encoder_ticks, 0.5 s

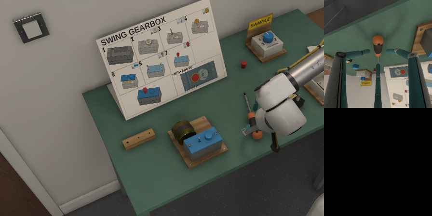R joints 85 37 -111 126 -140 89 -122, 463 -151 60, 53 -21 -82, 70 66 28, 55, tips 0 -34 199, 29 17 199, -29 17 199. Torso joints 448. Base. Camera -60 374 1055, 57 -22 -79, -44 -89 -7
3014,2474,785,3481,453,3065,664,55,0,-34,199,29,17,199,-29,17,199,448,0,0,2048

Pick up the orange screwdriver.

3002,2469,780,3472,442,3061,672,56,0,-34,199,30,18,199,-30,17,200,448,0,0,2048
